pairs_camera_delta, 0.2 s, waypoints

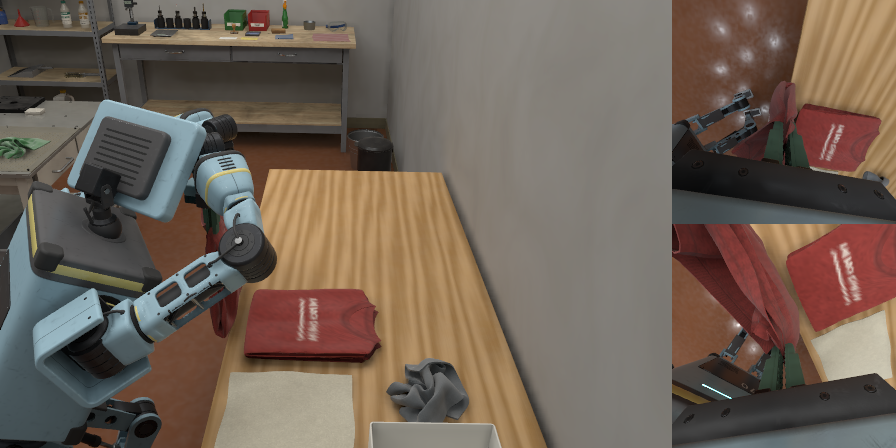R -304 10 1414, -3 87 49, 97 13 -18, 6. L -308 -65 1597, -2 87 49, 100 4 -2, 5. Base. Camera 1041, 2 -87 -49

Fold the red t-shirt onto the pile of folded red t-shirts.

R: position x=+0 y=-1 z=+1 rotation rx=+0.0 ry=-0.1 rz=-0.1 grip=-1 | L: position x=+0 y=+0 z=+0 rotation rx=+0.0 ry=+0.1 rz=+0.1 grip=-5 | base forward=-10 left=-21 turn_left=+0.0
